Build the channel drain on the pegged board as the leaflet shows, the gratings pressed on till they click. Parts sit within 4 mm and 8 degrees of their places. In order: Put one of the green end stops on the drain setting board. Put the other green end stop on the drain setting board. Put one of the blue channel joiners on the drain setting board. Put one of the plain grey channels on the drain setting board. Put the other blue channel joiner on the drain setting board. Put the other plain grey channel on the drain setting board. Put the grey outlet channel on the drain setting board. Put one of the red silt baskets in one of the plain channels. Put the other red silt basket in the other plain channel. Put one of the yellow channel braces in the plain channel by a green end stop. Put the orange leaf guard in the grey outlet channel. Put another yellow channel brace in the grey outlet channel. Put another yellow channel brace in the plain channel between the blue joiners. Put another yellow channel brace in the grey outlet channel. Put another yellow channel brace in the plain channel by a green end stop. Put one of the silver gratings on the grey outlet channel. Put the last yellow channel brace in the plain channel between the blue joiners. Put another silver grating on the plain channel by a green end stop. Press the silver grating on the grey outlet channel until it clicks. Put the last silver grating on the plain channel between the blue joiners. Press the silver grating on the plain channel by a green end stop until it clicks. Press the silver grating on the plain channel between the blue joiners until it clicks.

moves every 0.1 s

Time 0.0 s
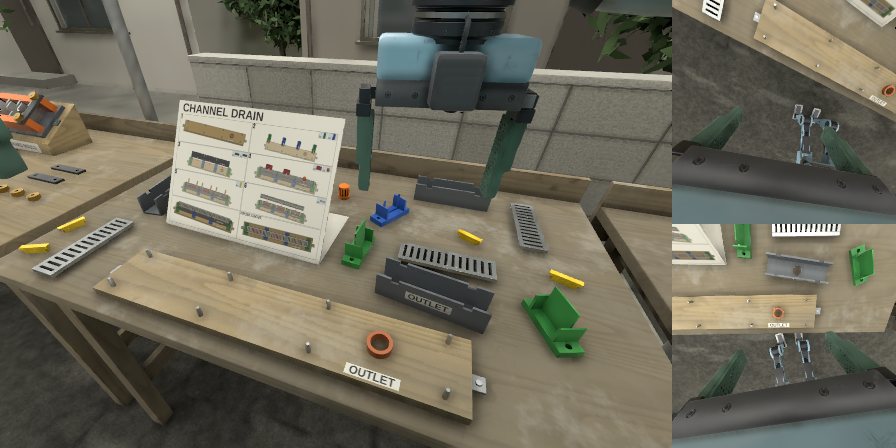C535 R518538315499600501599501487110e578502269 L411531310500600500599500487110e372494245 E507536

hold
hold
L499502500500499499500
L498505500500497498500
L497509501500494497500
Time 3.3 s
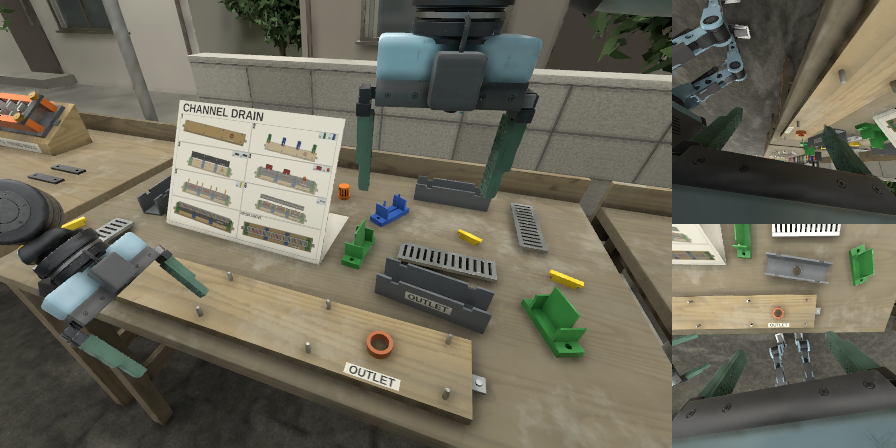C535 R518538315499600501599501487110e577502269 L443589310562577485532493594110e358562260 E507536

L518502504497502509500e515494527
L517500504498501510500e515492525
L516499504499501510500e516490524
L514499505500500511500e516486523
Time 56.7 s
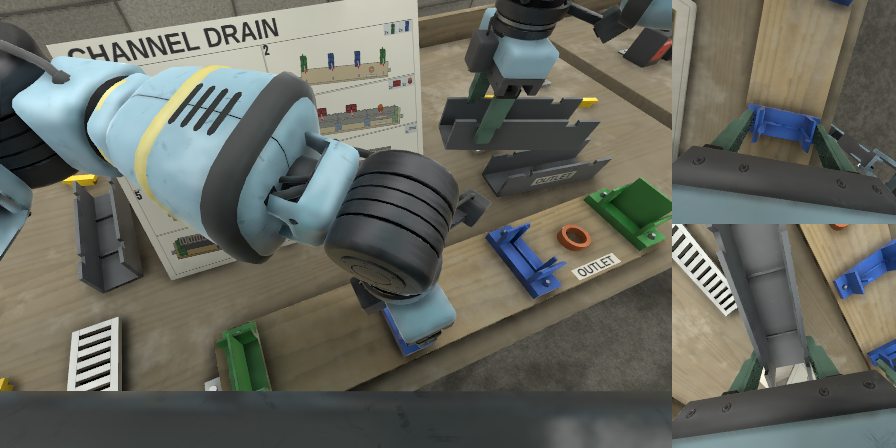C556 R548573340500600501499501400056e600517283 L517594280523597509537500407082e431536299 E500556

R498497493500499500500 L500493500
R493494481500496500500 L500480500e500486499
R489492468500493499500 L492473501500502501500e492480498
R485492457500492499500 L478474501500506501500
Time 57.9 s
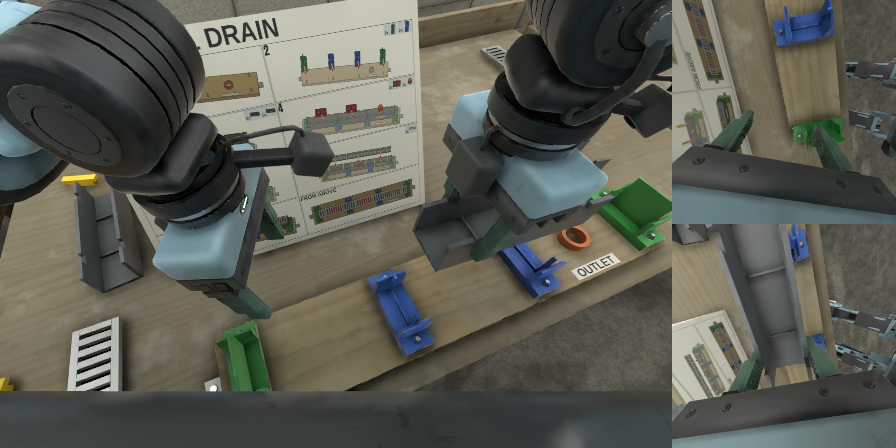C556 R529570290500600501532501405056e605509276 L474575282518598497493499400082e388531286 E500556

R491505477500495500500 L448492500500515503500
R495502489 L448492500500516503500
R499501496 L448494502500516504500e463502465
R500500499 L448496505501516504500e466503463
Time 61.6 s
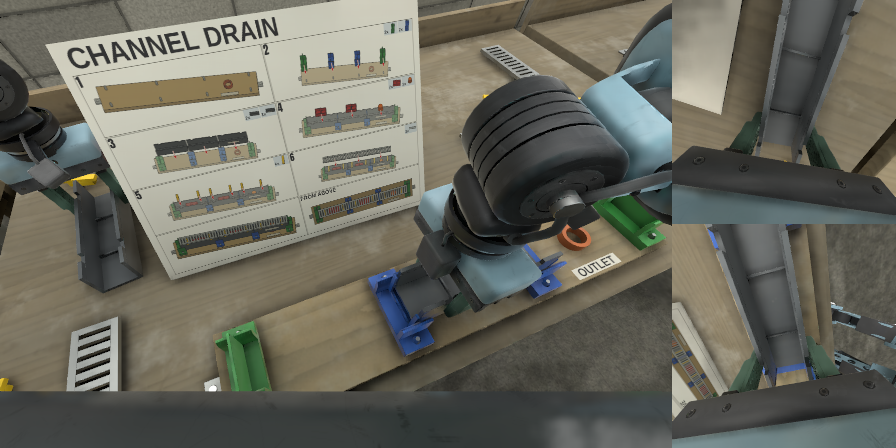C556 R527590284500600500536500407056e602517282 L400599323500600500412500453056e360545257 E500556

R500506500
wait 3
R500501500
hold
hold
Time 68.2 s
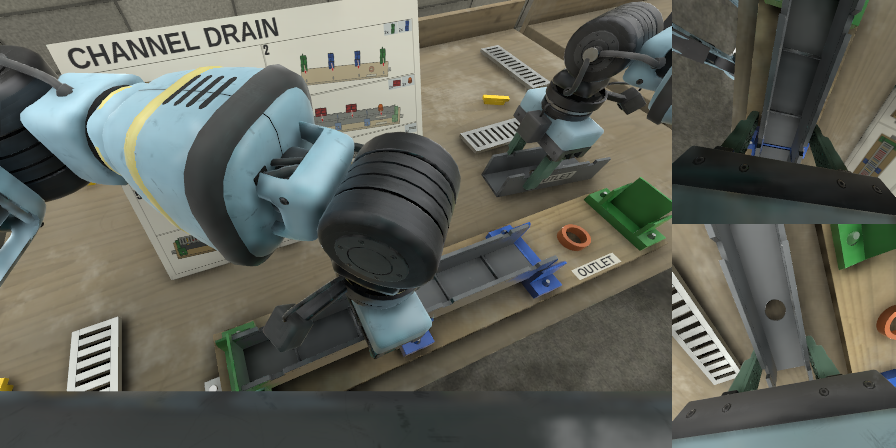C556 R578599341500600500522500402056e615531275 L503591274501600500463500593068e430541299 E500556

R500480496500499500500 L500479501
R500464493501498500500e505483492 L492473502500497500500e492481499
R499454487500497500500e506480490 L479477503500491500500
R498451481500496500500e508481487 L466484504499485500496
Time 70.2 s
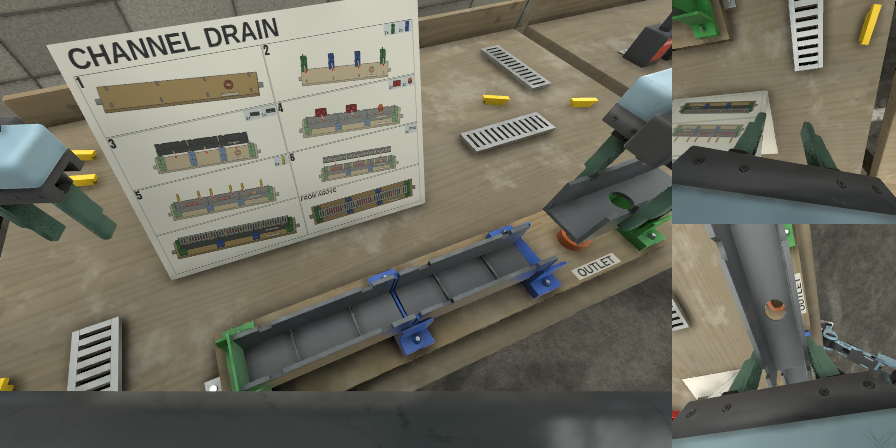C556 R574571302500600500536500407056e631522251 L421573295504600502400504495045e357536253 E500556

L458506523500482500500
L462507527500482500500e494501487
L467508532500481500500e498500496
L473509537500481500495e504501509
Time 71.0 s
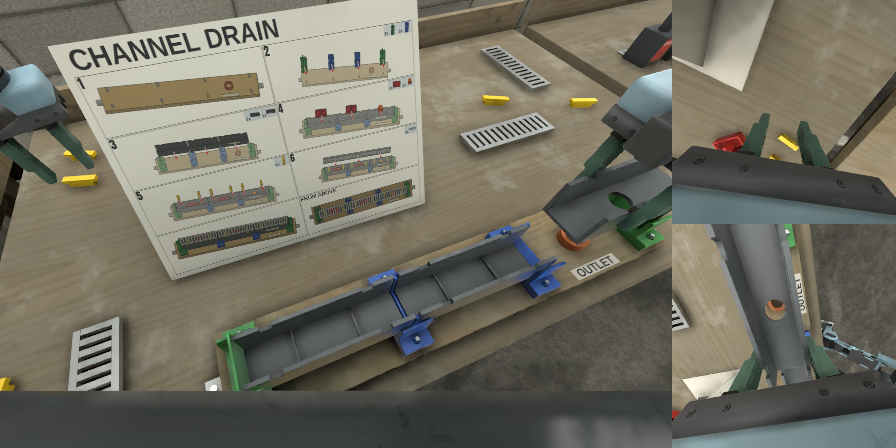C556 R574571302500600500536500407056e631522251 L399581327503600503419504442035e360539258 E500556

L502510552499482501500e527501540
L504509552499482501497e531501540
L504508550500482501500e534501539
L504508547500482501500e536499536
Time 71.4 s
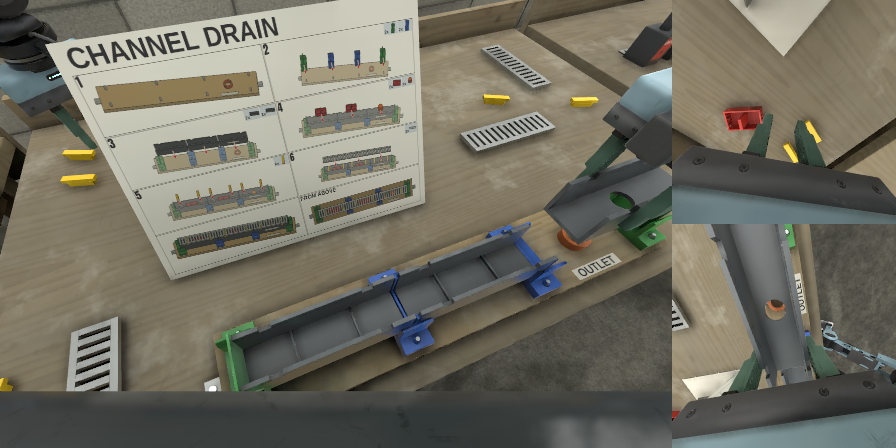C556 R574571302500600500536500407056e631522251 L400585349501600501438501421032e373539274 E500556

L504508544500482501500
L504507540500484501496
L505506536500486501500
L505505528500490501500
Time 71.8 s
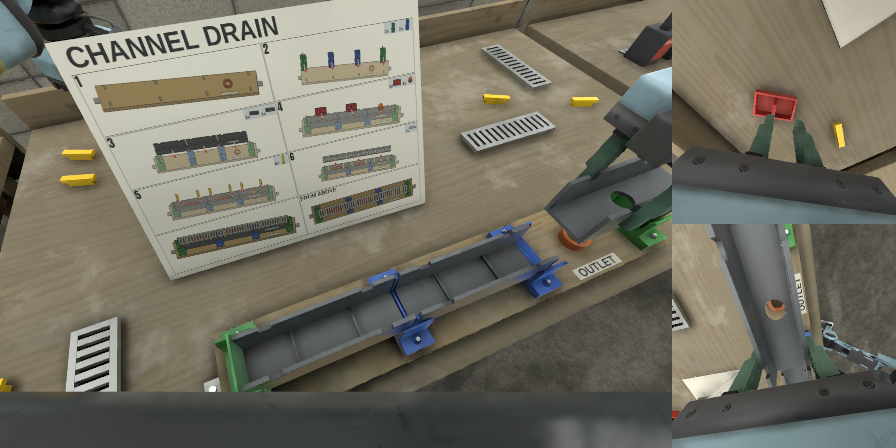C556 R574571302500600500536500407056e631522250 L401588365500600499458500409028e391538288 E500556

L505502515500495500500
L503500505
hold
hold
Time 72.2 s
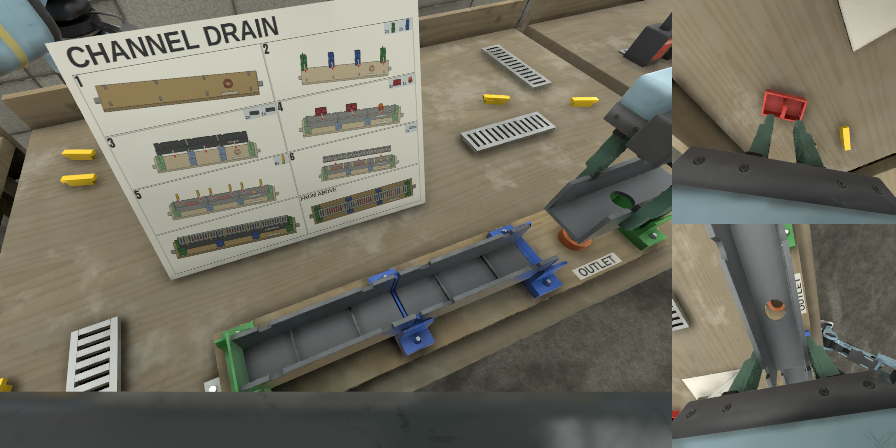C556 R574571302500600500536500407056e631522251 L401588368501600499460500408028e398538291 E500556

hold
hold
hold
R500506500 L503512499
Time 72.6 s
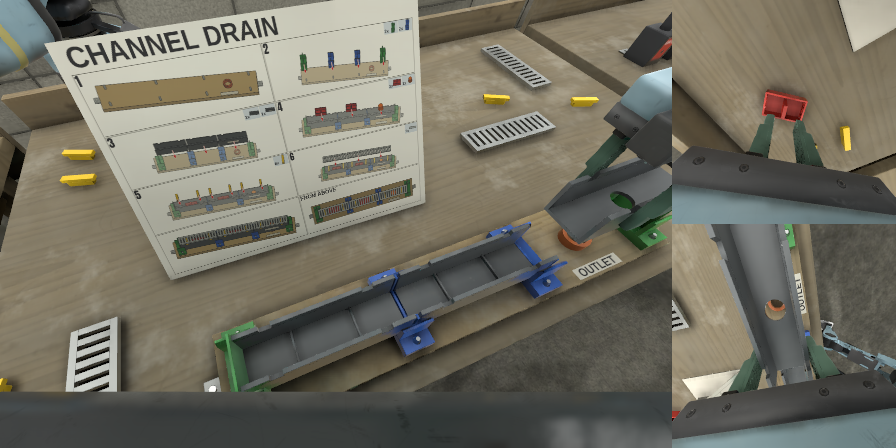C556 R574571302500600501536501407056e631522251 L402588368500600500460500408028e397538291 E500556

R501513501 L506523499
R501514501 L505528499
R501512501 L503524500501501500472
R501512500 L501515500
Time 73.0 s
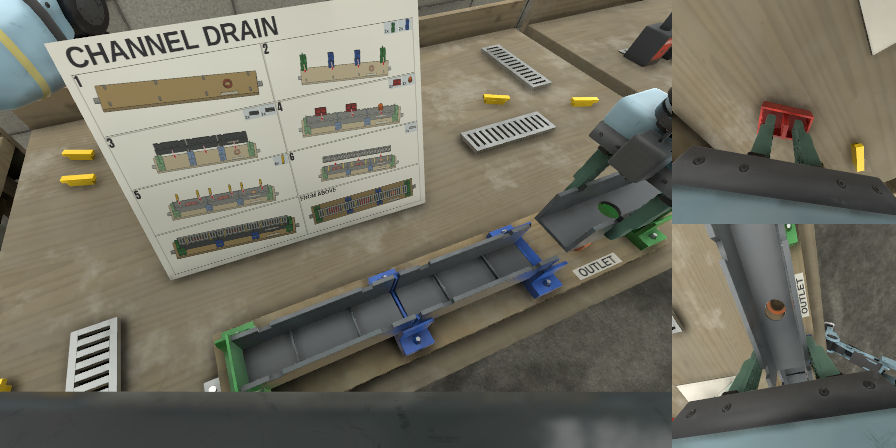C556 R575577302500600500536500407056e632524251 L403599367500600500460500408018e396544291 E500556

R502512500 L500506500500500500500
R502513500
R500516500
R499519500e500502501
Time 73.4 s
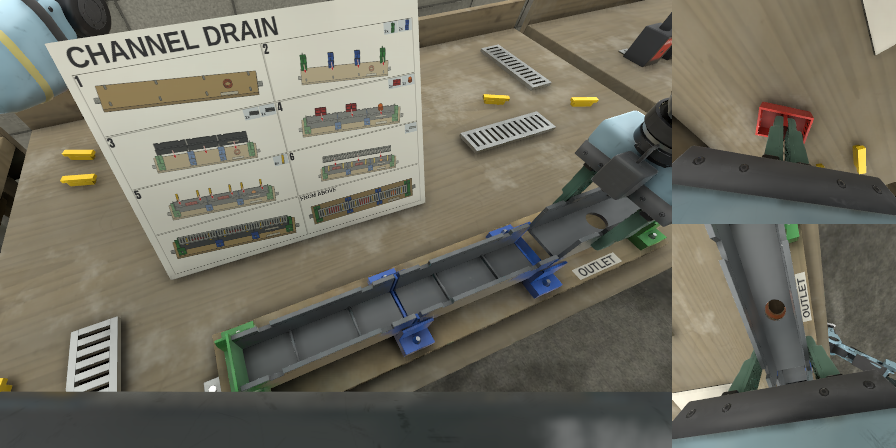C556 R575584302500600500536500407056e632527251 L403600368500600500460500408005e396545291 E500556

R499521500
R500518500
R500515500
R500507501
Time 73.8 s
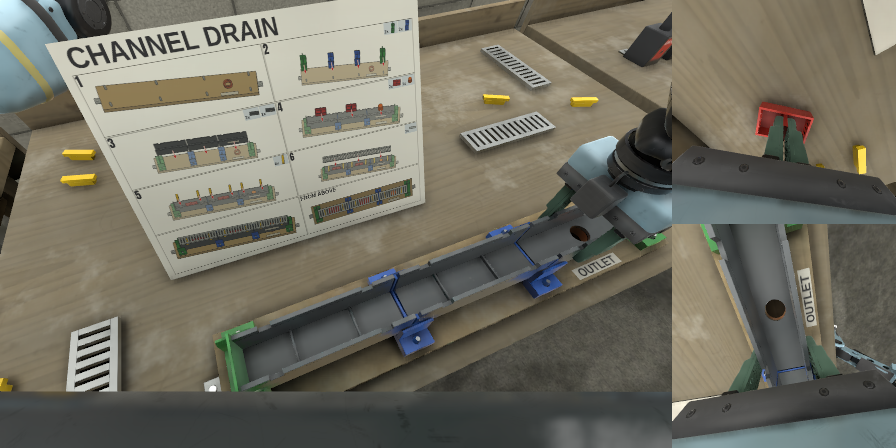C556 R575591302500600500536500407056e632529251 L403600368500600500460500408005e396545291 E500556

R500502500
hold
hold
R500502500500499500512
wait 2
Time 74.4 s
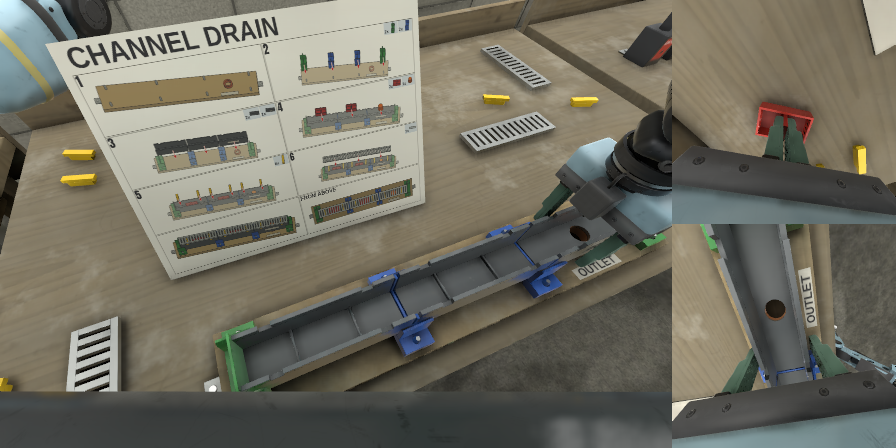C556 R575592302500600500537500407068e632529251 L403600368500600500460500408005e396545291 E500556

hold
R500492500 L500496500
R500479501 L500486500
R506472507 L500474500
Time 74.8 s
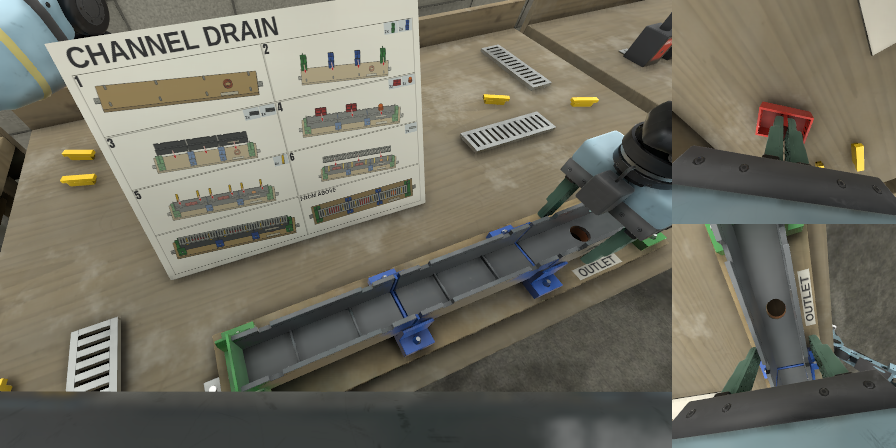C556 R575587302500600501537501407068e632528251 L403597368500600500460500408005e397543291 E500556

R517474519 L499465499
R527480530 L500463500e502479500
R532486536 L500468501
R533491539e494493509 L501478500
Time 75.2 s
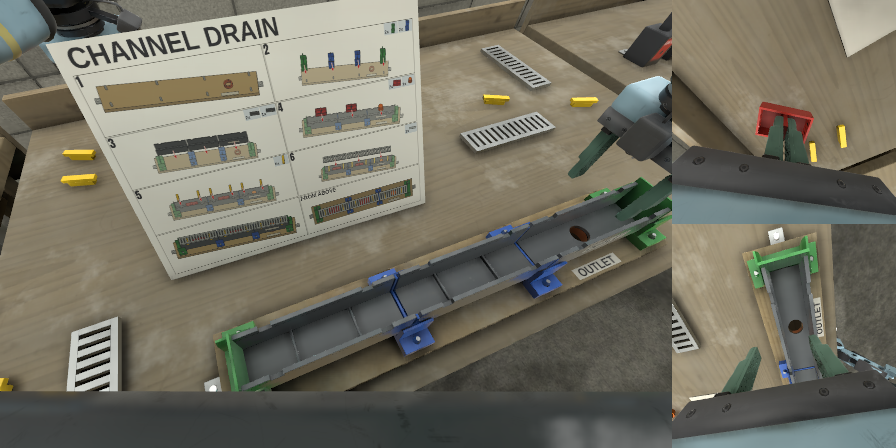C556 R586578314500600500537500407068e631526252 L403583368500600500460500408005e397536291 E500556

R534495540 L500490500
R531499537 L499497500
R526505530
R518506520500500500500
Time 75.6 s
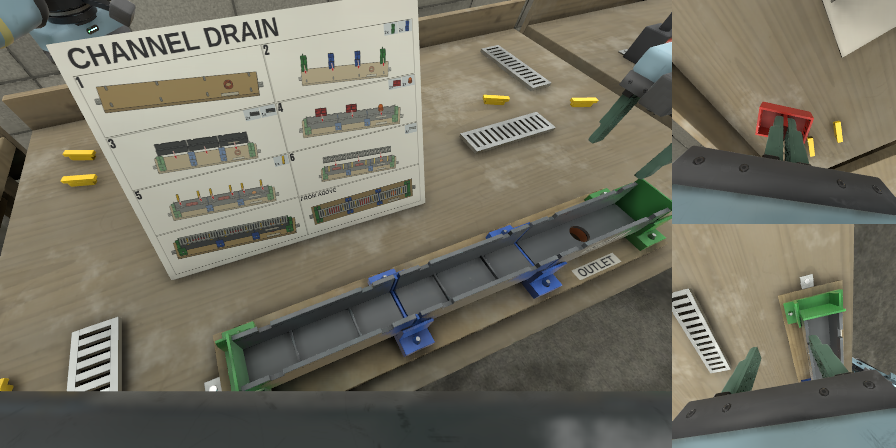C556 R598577328500600500537500407068e628525258 L403580368500600500460500408005e398534291 E500556

R508503509
hold
L500500500
hold
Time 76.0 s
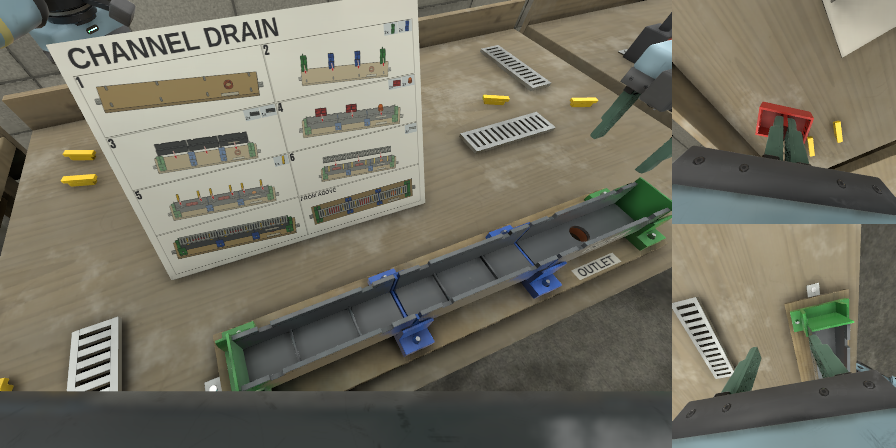C556 R601578332500600500537500407068e627525259 L403580368500600500460500408005e398534291 E500556

B500499502
B501496509
B503491518
B505486528
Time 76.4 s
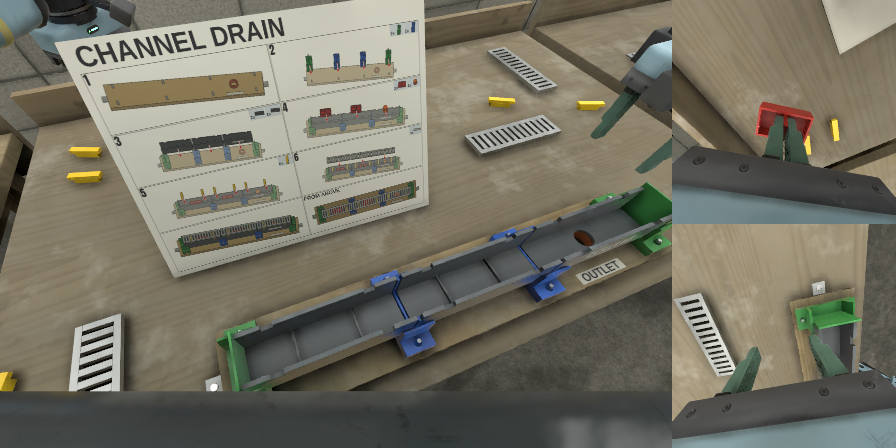C556 R601578332500600500537500407068e627525259 L403580368500600500460500408005e398534292 E500556

B506481537
B507477545
B508473552
B510471558
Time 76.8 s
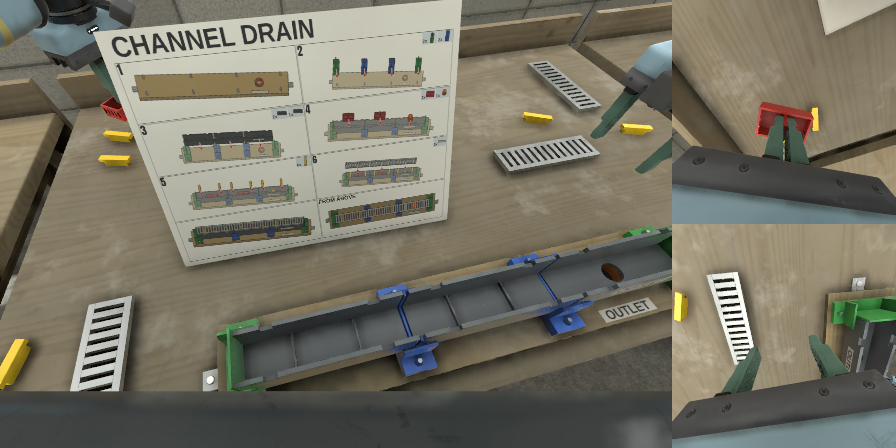C556 R601578332500600500537500407068e627525259 L403580368500600500460500408005e398534292 E500556

B511468563
B512466567
B512465570
B512465572
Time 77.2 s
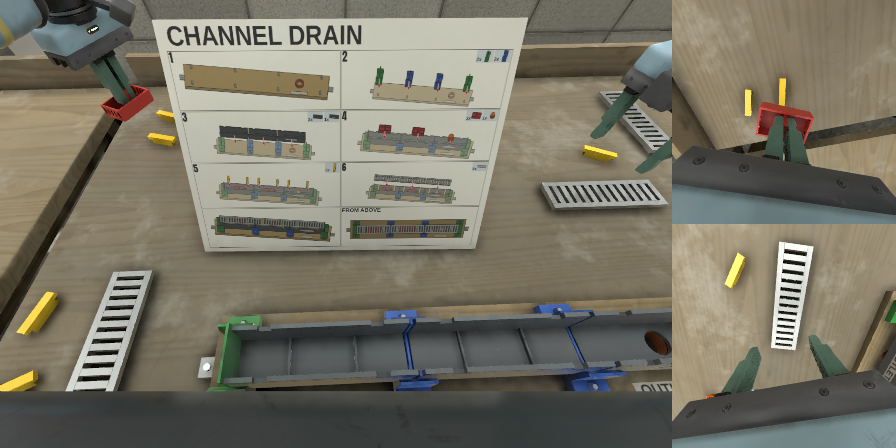C556 R601578332500600500537500407068e627525264 L403580368500600500460500408005e397534289 E500556

B512464572
B512465570
B512466568
B511468564
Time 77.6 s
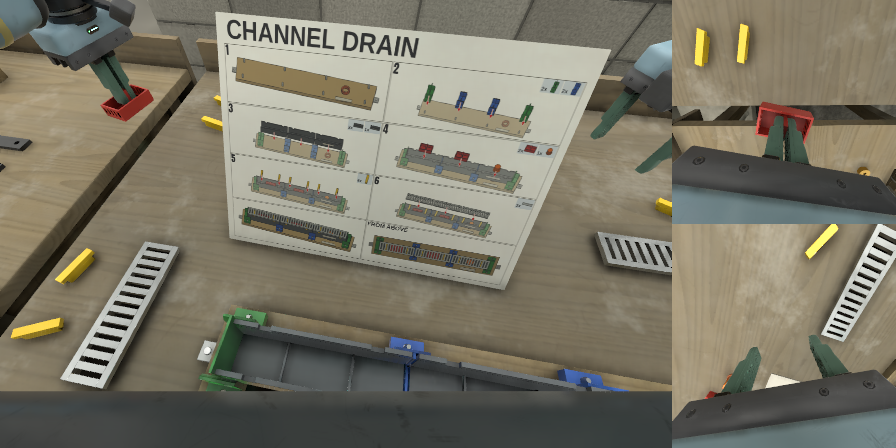C556 R601579332500600500537500407068e627525259 L403580368500600500460500408005e398534291 E500556

B510471558
B509474553
B508477546
B506481538
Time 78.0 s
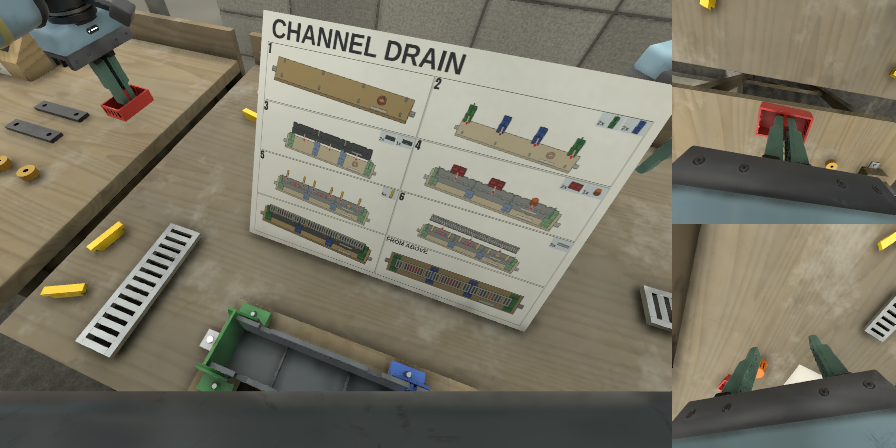C556 R601579331500600500537500407068e627525259 L403580368500600500460500408005e398534291 E500556

B504485529
B503490520
B501495510
hold
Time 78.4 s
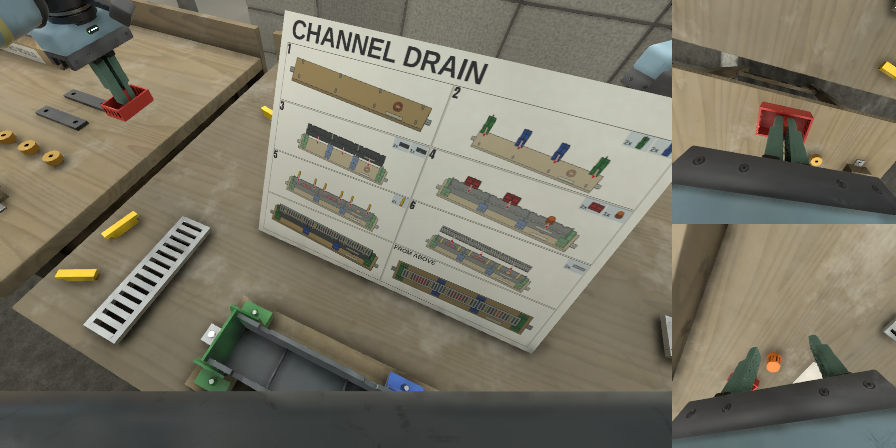C556 R601579331500600500537500407068e627525259 L403580368500600500460500408005e397534291 E500556

hold
hold
hold
hold
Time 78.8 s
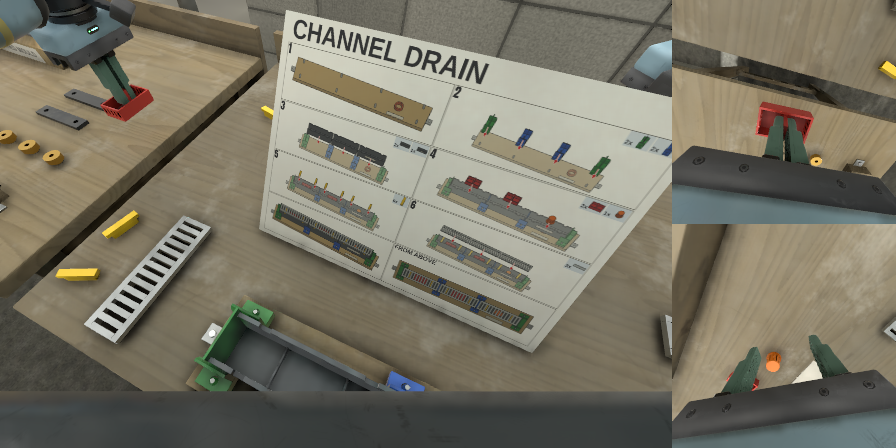C556 R601578331500600500537500407068e627525259 L403580368500600500460500408005e398534291 E500556

R493498503500505501497
R484496507499511502500
R477498510499515503494
R474500512499518503489
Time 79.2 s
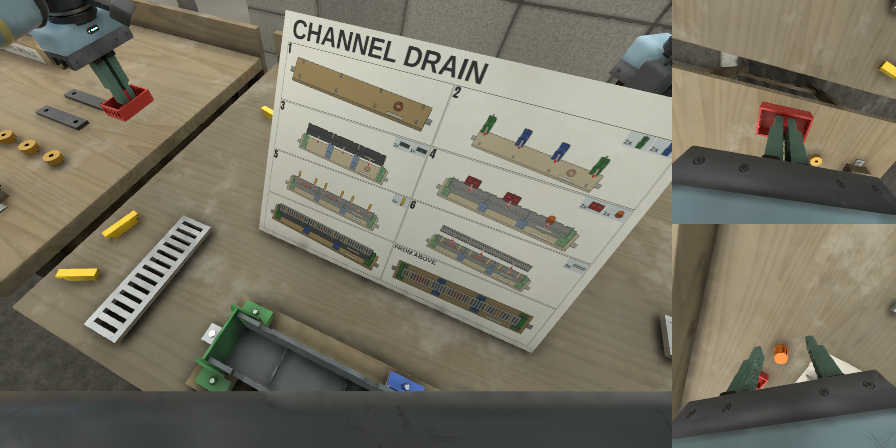C556 R595578334497600499523500403059e624525263 L403580368500600500460500408005e398534291 E500556

R473502512500519503500
R473504512500519504494
R473507512500519504500
R473507512500518504495
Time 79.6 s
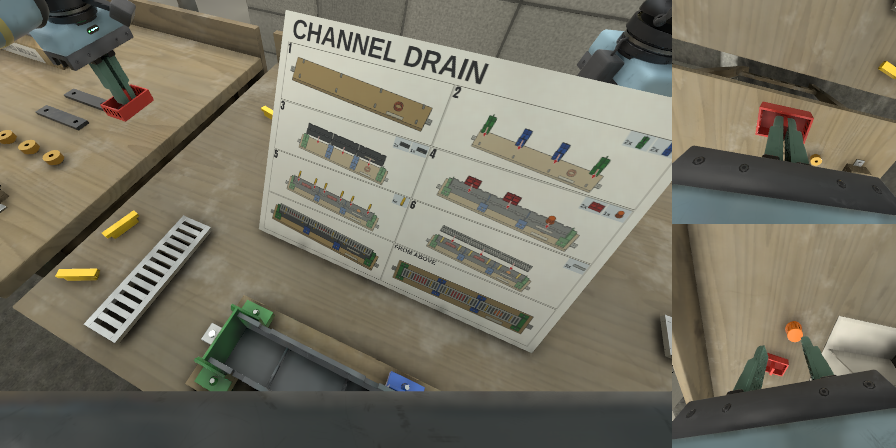C556 R583579340491600500494500400048e619525269 L403580368500600500460500408005e398534291 E500556

R473508512501518504500e489500512
R474508513502519503494e489499511
R474508513502519503500e489501511
R474509512501519504495e489500510
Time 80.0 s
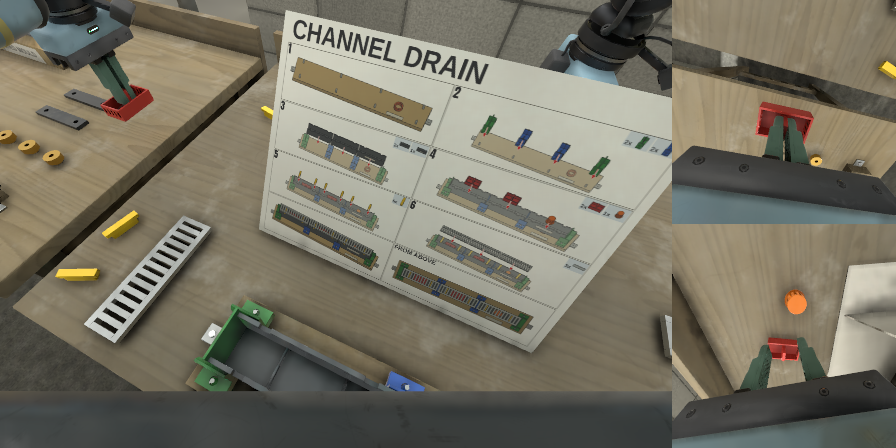C556 R573582345488599505469501405037e614525275 L403580368500600500460500408005e398534291 E500556

R474510512502519504500e489500510
R476509513502518503496e489501509
R479509511502516502500e490504509
R484507508502513502500e494503505
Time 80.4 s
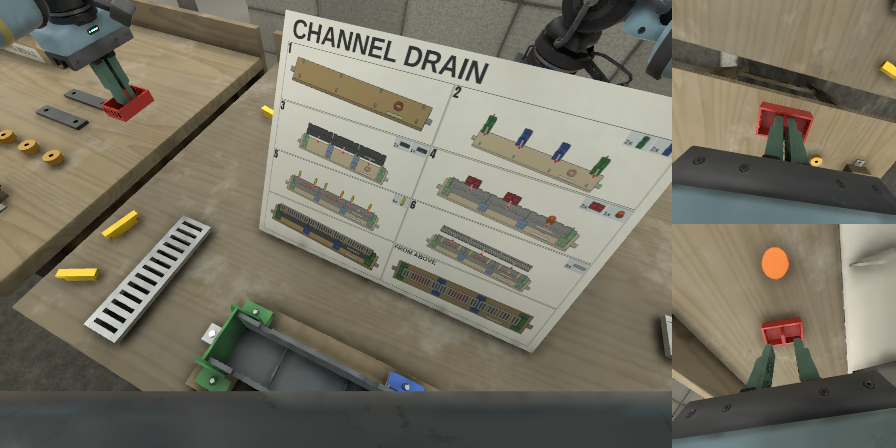C556 R561587351485598512442501419028e609526279 L403580368500600500460500408005e398534291 E500556

R491504505501507502500
hold
hold
hold
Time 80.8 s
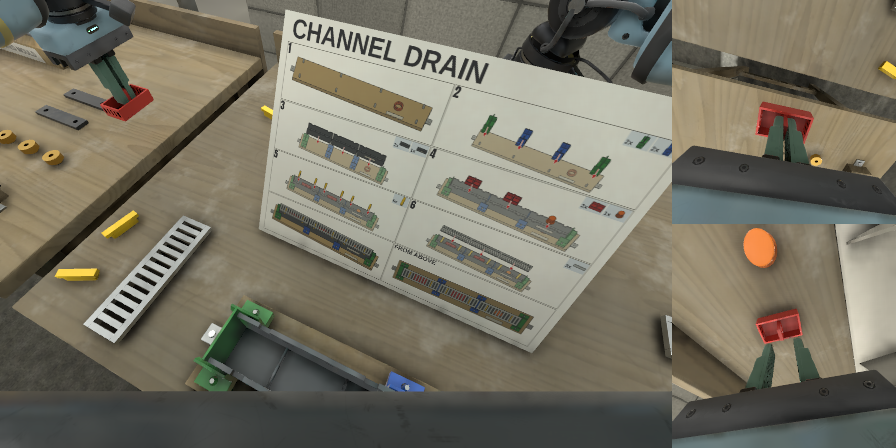C556 R559588352484598513437500422028e608526280 L403580368500600500460500408005e398534291 E500556

hold
R501512501
R502524502501498500500
R502528502
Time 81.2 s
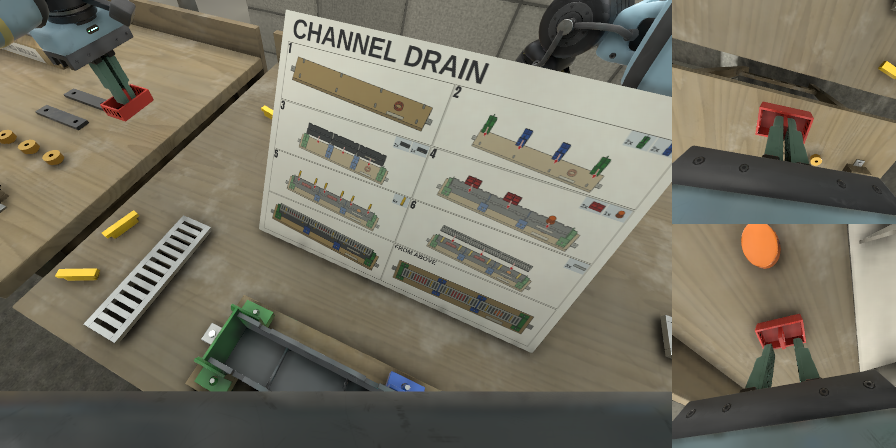C556 R559595353483598514438501421028e608528280 L403580368500600500460500408005e398534291 E500556

R501523501500500500472
R500515500
R499506500
R500501500
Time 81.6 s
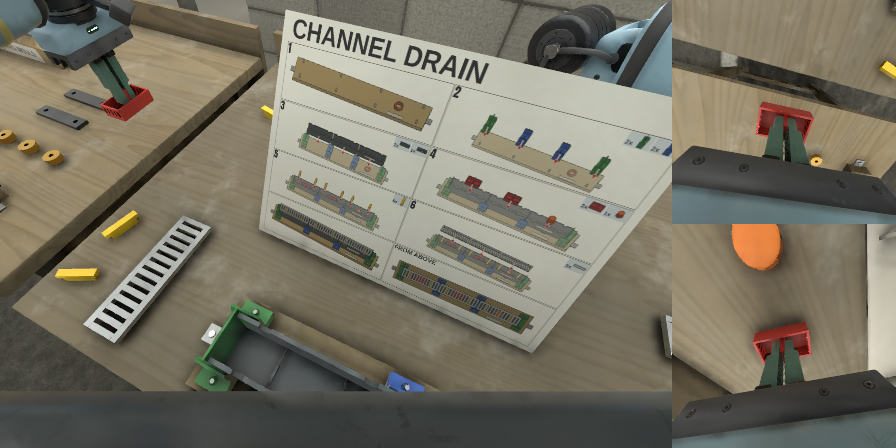C556 R560600353484598514438500422005e608532281 L403580368500600500460500408005e398534291 E500556

hold
hold
R504490495500497500500 L508496490500504500500
R510479489500493500500 L517493479500509500500
R517470480499488501500 L523491468500513500500
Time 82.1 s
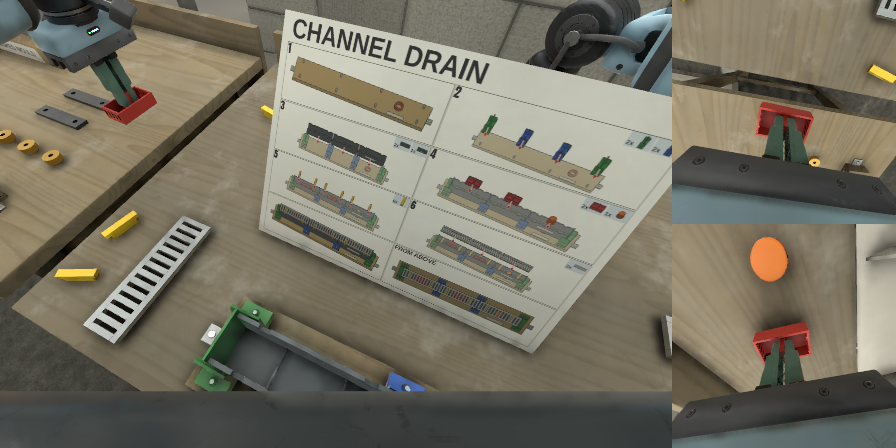C556 R562594349483598512444500417005e611530279 L408578362500600500452500412005e392535288 E500556

R523469471498484501500 L528492461500515499500
R525468468499482501500e526489472 L531494459499516499500
R523470467499481501500e523488472 L531495459499517500500
R521472466499482501500e521493472 L531496460499517500500e487497489
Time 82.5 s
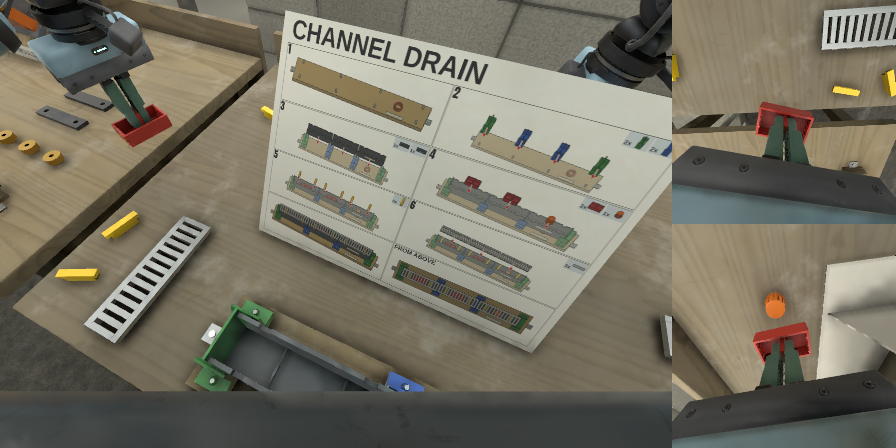C556 R573581335479598506468499405005e621525267 L421575344500600501432500427005e381536281 E500556

R520473464499482500500 L531497459499516499500
R520474462500481500500 L531496459499516499500
R519476459500481500500 L531496459499517500500
R518478457499482500500 L531496459499517500500
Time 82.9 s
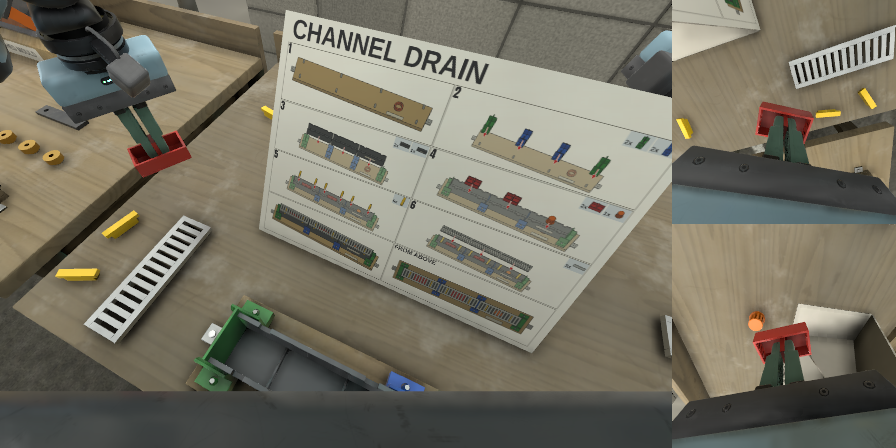C556 R580571320478597501492499400005e630525254 L433574328500600500417500444005e377535278 E500556

R516480455499482500500 L531497459499516500500
R514482453499481500500 L531497459499516499500e503495502
R511483452499481500500 L532496459500517499500e505495504
R506485453499482500500 L531496460500517500500e510496508
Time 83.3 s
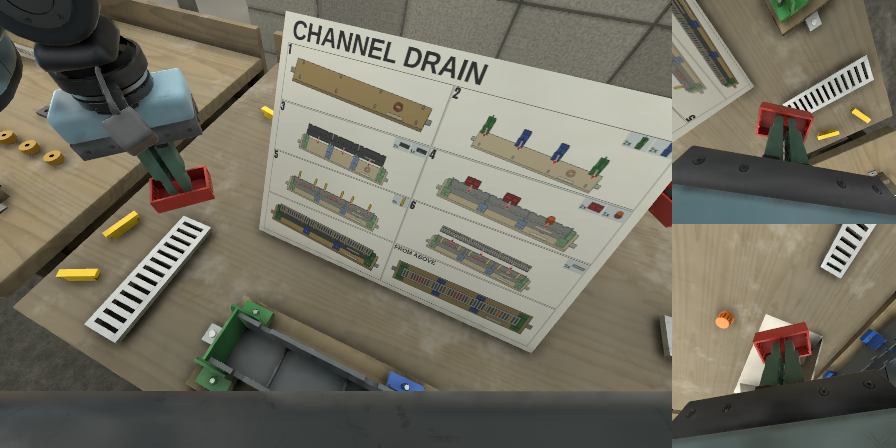C556 R586562297479598494523499403005e637528240 L448573308500600501405500469005e378534279 E500556

R502487455499482500500 L531498459499517500500e512497510
R495488458499482499500 L531499460499516500500
R488490461499482499500 L530501462500515500500
R481493467499481500500 L525504468499513499500
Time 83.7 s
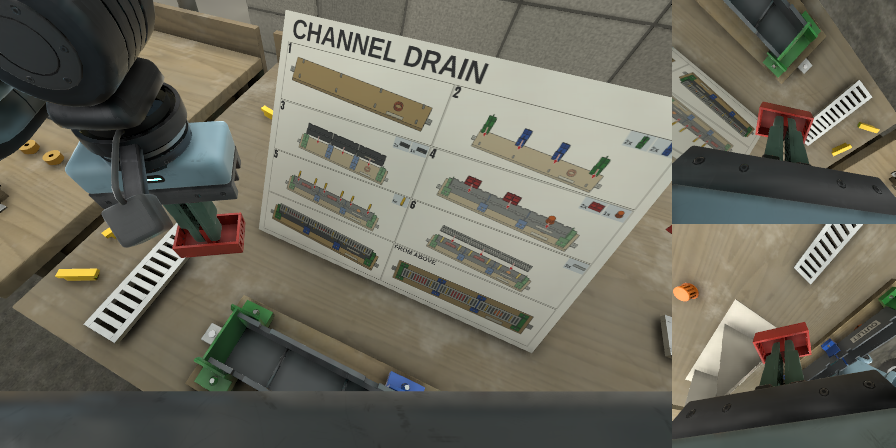C556 R582557280482598489549499413005e639530232 L461572291500600501400500492005e385533284 E500556

R475496472499481500500 L518505476499510499500
R468498478499482500500 L510504486500506500500
R462500485499482500500 L504502494
R458504492500482500500
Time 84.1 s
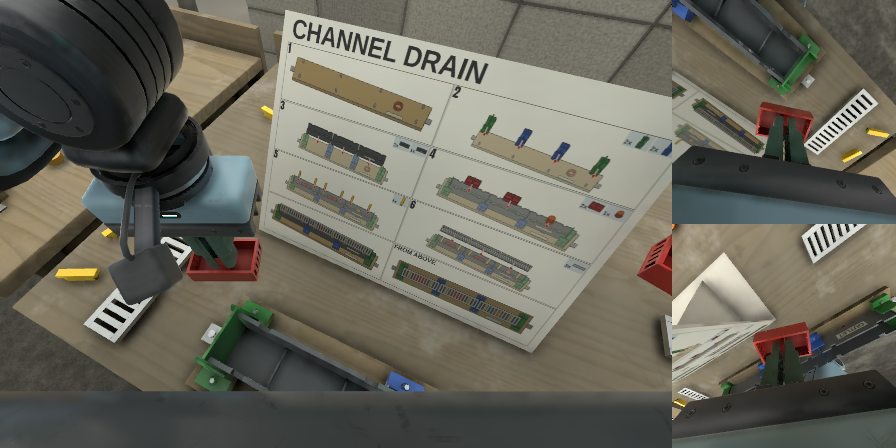C556 R568557271487598483571498430005e637526238 L465574285500600500400500500005e389533287 E500556

R457507497500482501500
R456509501500482501500e476481542
R456511506500482501500e472482544
R457513510501482501500e468487544
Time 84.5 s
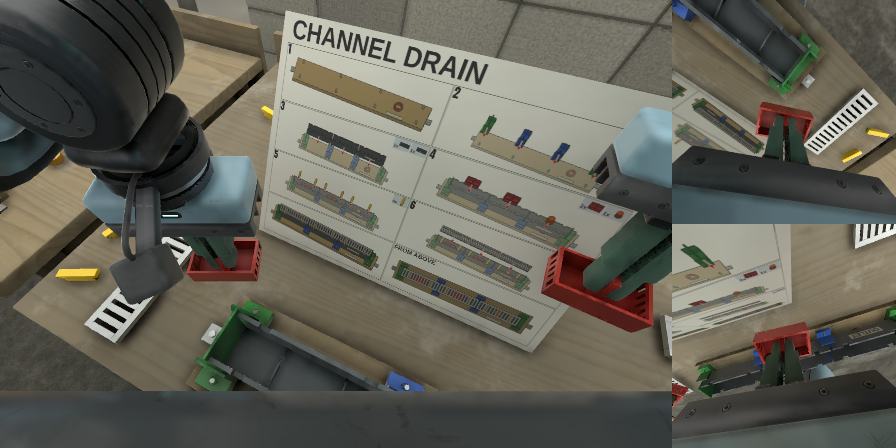C556 R551561272491598481586498449005e627519257 L465574285500600500400500500005e389533287 E500556

R457515513501482501500e464493545
R457516515501483501500e461496543
R457517517501483501500e458498540
R457517517500482501500e456502537
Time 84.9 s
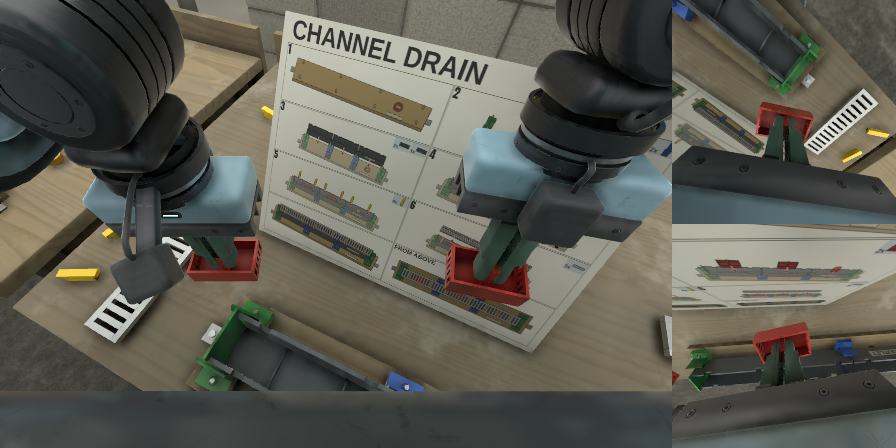C556 R530568279497598480598499478005e609516276 L465574285500600500400500500005e389533287 E500556

R457517517500482501500e455504533
R463514515501485501500
R471511511501488501500
R484506506 L501500500
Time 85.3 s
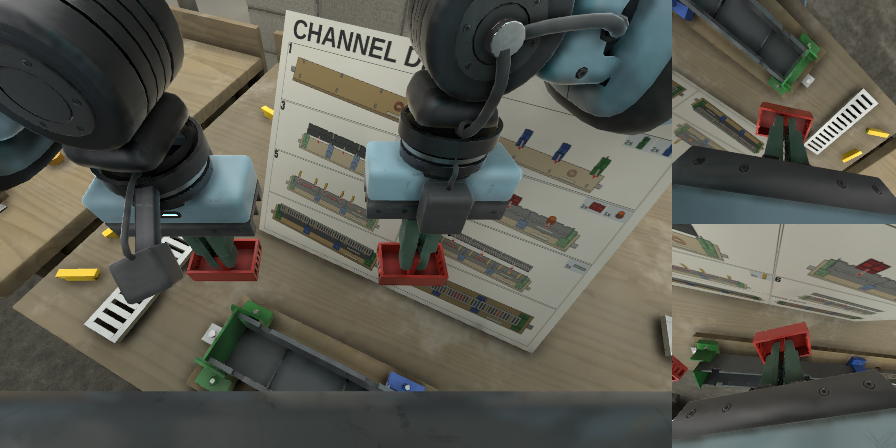C556 R515574285500598479600500499005e592518288 L465574285500600500400500500005e389533287 E500556

R495501502501498501500
hold
hold
B499500499
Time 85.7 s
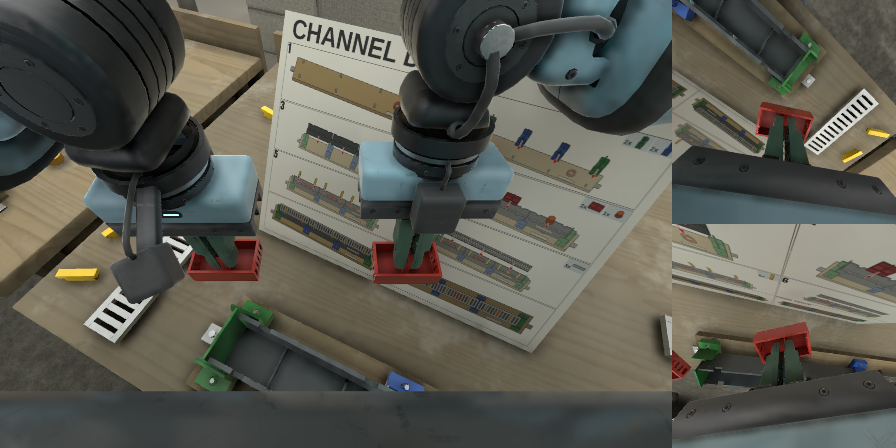C556 R514574285499598480600501500005e591519288 L465574286500600500400500500005e389533287 E500556

B495502491
B487504478
B478506462
B470508449
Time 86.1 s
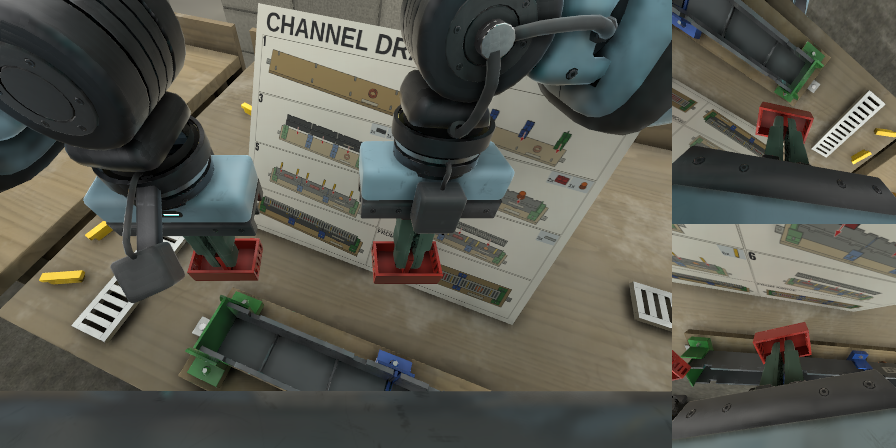C556 R514574285499598480600501500005e589518291 L465574285500600500400500500005e388533286 E500556

B465511439
B462512433
R499500500 B461513431
B462512434
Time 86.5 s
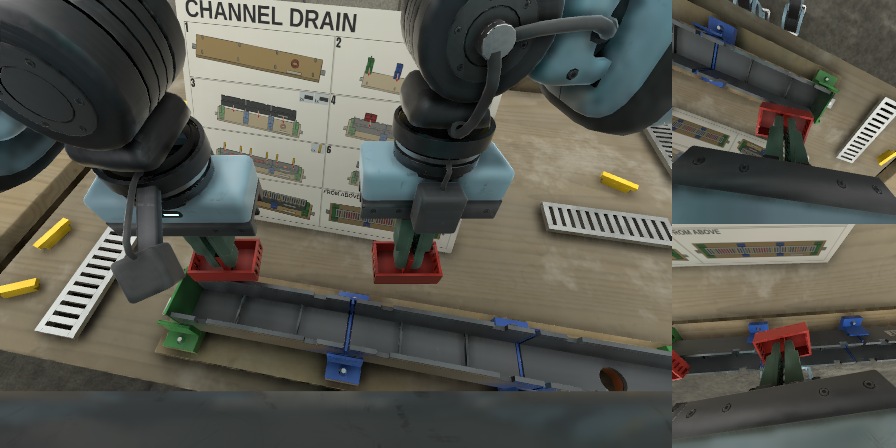C556 R514574285499598480600501500005e589519293 L465574286500600500400500500005e387533286 E500556

B465511440
B472508451
B479506463
B488503478
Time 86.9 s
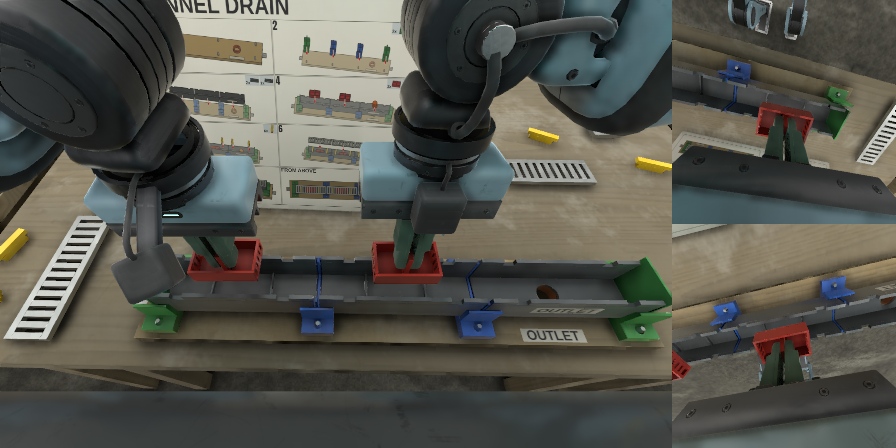C556 R515574285499598480600501500005e590519290 L465574286500600501400500500005e389534287 E500556

hold
hold
hold
hold
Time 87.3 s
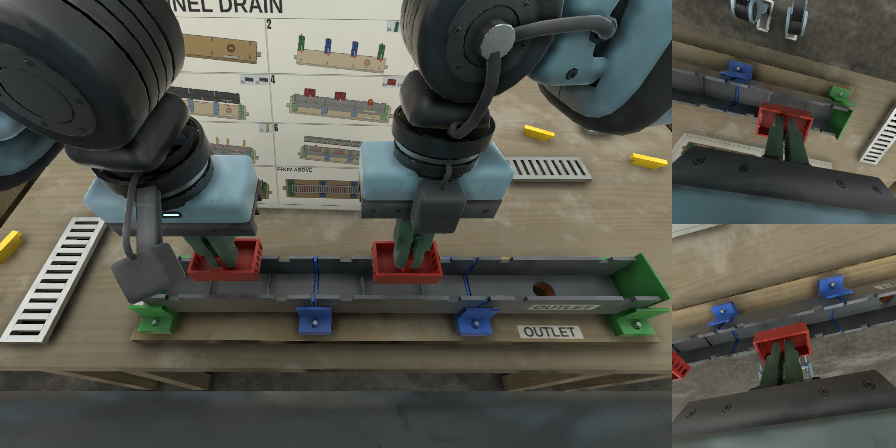C556 R515574285499598480600501500005e591519288 L465574285500600500400500500005e389533287 E500556

hold
hold
hold
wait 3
R499507500 L497506499
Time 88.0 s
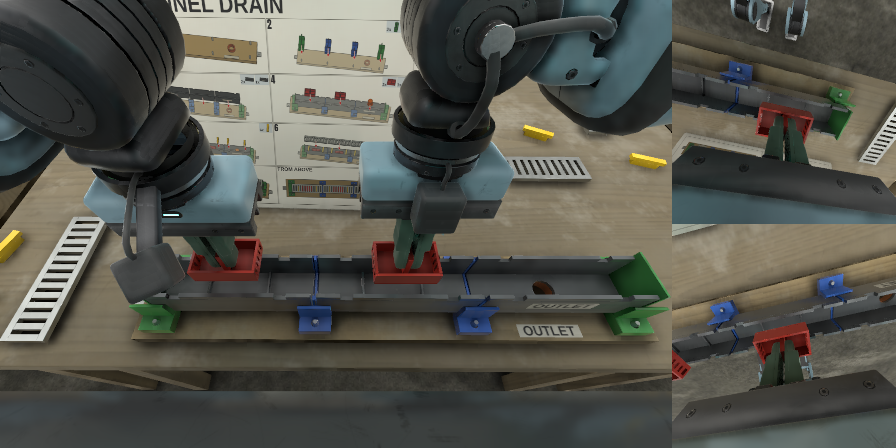C556 R515574285499598480600501500005e591519288 L465574286500600500400500500005e389533287 E500556

R498513500499501500500 L495513498
R498514499 L496515498
R499513500 L498514499
R500515500 L500514500
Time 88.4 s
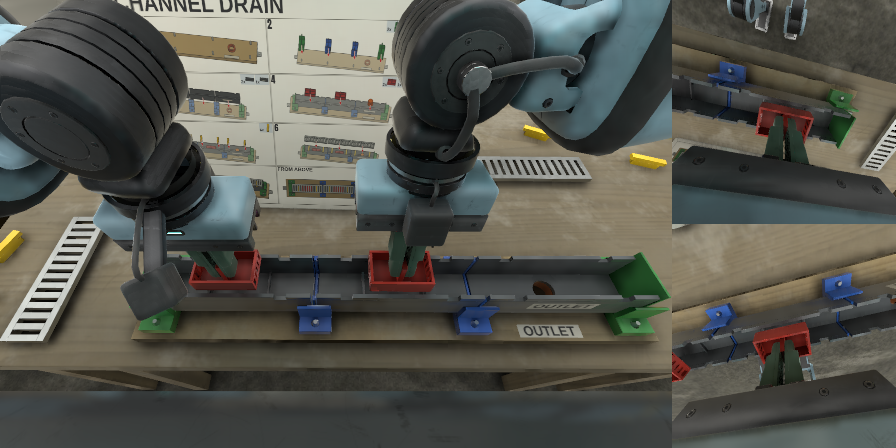C556 R514579285499598479600500499005e590522289 L463579285500600500400500500005e387537286 E500556

R501517500 L500516500
R500518500 L500518500
R500519500 L500519500
R500517500e500507502 L500518500
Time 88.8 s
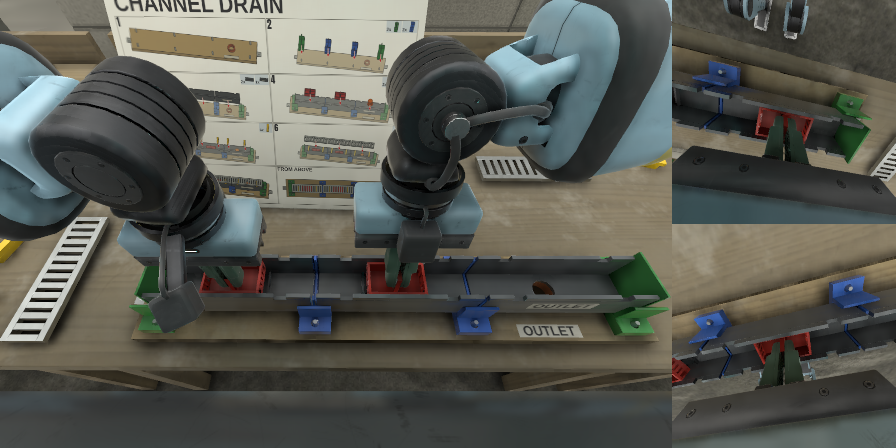C556 R514588285499598479600500499005e590527290 L463588285500600500400500500005e387542286 E500556

R500513500e500503501 L500514499
R500508500 L500508499
hold
L500502500500501500500
hold
